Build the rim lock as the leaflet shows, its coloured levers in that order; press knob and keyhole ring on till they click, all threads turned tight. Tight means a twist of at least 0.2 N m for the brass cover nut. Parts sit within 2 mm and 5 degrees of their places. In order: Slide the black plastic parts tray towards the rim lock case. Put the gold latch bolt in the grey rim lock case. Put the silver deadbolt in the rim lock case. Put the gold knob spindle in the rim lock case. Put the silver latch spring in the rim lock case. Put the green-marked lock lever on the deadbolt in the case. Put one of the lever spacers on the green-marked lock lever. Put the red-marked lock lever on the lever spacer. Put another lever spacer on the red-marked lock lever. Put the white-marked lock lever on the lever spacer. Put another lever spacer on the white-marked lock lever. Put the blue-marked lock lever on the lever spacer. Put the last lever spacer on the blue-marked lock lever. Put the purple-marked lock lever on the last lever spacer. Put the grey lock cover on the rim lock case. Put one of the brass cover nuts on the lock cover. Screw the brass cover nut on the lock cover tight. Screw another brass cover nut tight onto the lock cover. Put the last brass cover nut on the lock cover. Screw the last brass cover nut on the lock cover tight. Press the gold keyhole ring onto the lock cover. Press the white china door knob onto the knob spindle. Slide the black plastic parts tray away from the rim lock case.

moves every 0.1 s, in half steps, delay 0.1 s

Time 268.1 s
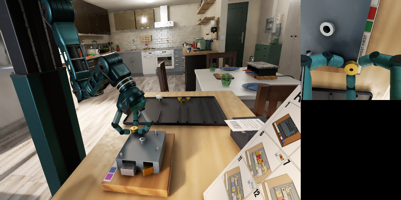C519 R481576380499600500416500554034t500474636i522513636m478513636e425548432

R499492501m500500501
R499480501
R500462500
R501442499
R500446500
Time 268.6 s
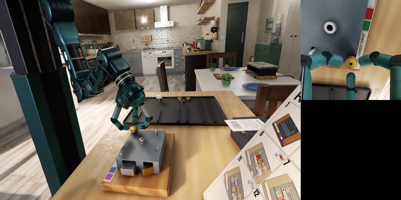C519 R481568381500600500415500553034t500475636i521512637m478513637e428546430

R500472500
hold
hold
R515500522500484500500t500499500i502501500m499501500
R529500548499466501500
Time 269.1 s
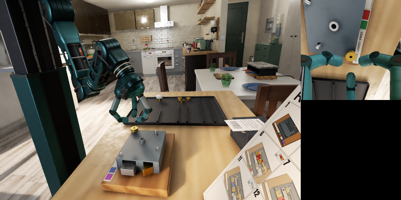C519 R482565382499600500413500550034t500474636i522513637m478513637e429546429

R545502574500452503500
R555506592501444501500t500499500
R561508604503442503500
R563510608503444503500
R564512609504446501500
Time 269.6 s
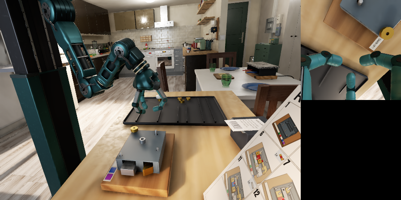C519 R497566406497600499400497503037t500473636i523513637m477513637e434546435

R563512611504446501500
R560512611503446500500
R560512611504448499500
R561512612504448499500
R560514614503448500500
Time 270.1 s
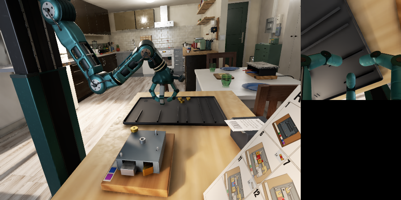C519 R513570436496600500411496455037t500473636i523513637m477513637e443543443

R557514614503450500500
R557514614504448499500
R556514612504448499500
R553514612503448497500
R549516611503448497500
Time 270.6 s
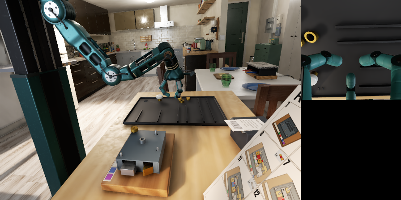C519 R528574466496600499442497419037t500473636i523513637m477513637e457535452

R546516608503448497500
R540516594503454494500
R531516577503460494500
R522516555501468496500
R515512537503478497500
